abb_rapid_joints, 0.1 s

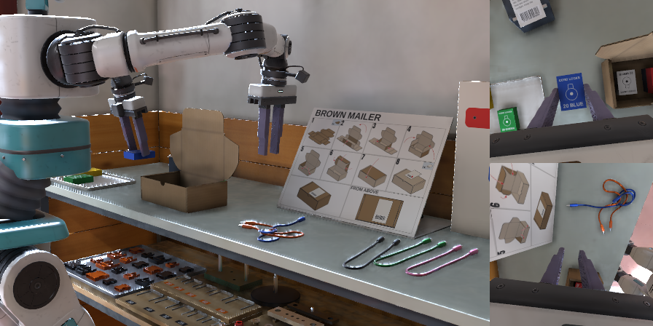R joints 102 40 -104 76 -75 84 -56, 551 -252 171, -1 8 -100, -100 -1 1, 32. L joints 102 51 -109 116 -101 72 -114, 475 220 126, 26 1 -96, 0 -100 -1, 55. Torso joints 352. Base. Camera -577 -1350 393, 68 72 -16, 72 -69 0
T_ROB_R: MoveAbsJ [102.3,40.2,-104.2,76.1,-75.1,84.1,-56.3], vmax, fine, tool0;
T_ROB_R: g_MoveTo 32.0;
T_ROB_L: MoveAbsJ [102.4,51.1,-108.7,115.6,-101.3,72.5,-113.6], vmax, fine, tool0;
T_ROB_L: g_MoveTo 54.7;
Set_torso [351.5];
Set_base [0.0,0.0,0.0];

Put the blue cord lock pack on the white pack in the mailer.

T_ROB_R: MoveAbsJ [102.2,40.3,-104.3,76.1,-75.2,83.9,-56.4], vmax, fine, tool0;
T_ROB_L: MoveAbsJ [100.8,41.0,-107.1,114.3,-101.8,73.0,-105.1], vmax, fine, tool0;
T_ROB_L: g_MoveTo 51.2;
Set_torso [352.7];
